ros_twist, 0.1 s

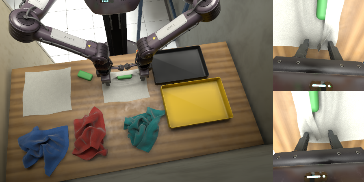R 408 -92 20, -1 0 -100, 100 -1 -1, 50. L 407 109 19, 0 0 -100, -100 0 0, 50. Base. Camera 838 -23 1012, -32 8 -94, 15 99 3

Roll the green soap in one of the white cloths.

right_twist: {linear: {x: 0.001, y: -0.002, z: -0.009}, angular: {x: -0.01, y: -0.04, z: 0.00}}
right_gripper: {position: 0.050}
left_twist: {linear: {x: 0.000, y: -0.001, z: -0.009}, angular: {x: 0.00, y: 0.00, z: 0.00}}
left_gripper: {position: 0.050}
cmd_vel: {linear: {x: 0.000, y: 0.000}, angular: {z: 0.00}}
